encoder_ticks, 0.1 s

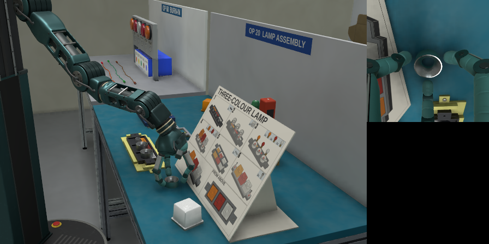R joints 21 46 42 19 -52 150, 645 -189 26, 0 0 -100, -100 -3 0, 56, tips 0 -37 152, 31 18 152, -31 18 152. Torso joints 679. Base. Camera 975 -1211 608, -26 90 -35, 96 28 1
2290,2572,2522,2264,1460,3754,56,0,-37,152,31,18,152,-31,18,152,679,0,0,2048

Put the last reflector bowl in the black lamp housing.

2290,2576,2503,2269,1477,3746,56,0,-37,152,31,18,153,-32,19,152,679,0,0,2048
